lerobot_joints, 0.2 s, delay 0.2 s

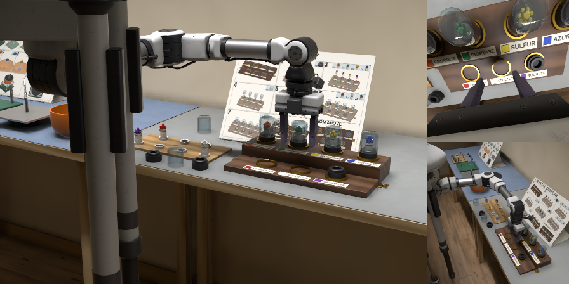R joints 35 92 88 87 89 91 87, 359 -561 896, 0 -1 -100, -47 -88 1, 62. Torso joints 613. Base. Camera -1148 -323 1355, 96 -2 -29, -2 -100 0
{"j1.pos": 34.5, "j2.pos": 91.8, "j3.pos": 88.0, "j4.pos": 86.9, "j5.pos": 88.9, "j6.pos": 91.4, "j7.pos": 86.8, "grip.pos": 57, "t1.pos": 612.9, "forward.pos": 0.0, "left.pos": 0.0, "turn_left.pos": 0.0}

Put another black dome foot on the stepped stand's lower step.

{"j1.pos": 19.6, "j2.pos": 91.7, "j3.pos": 87.6, "j4.pos": 106.5, "j5.pos": 87.8, "j6.pos": 91.6, "j7.pos": 94.6, "grip.pos": 57, "t1.pos": 612.9, "forward.pos": 0.1, "left.pos": 0.0, "turn_left.pos": 0.0}
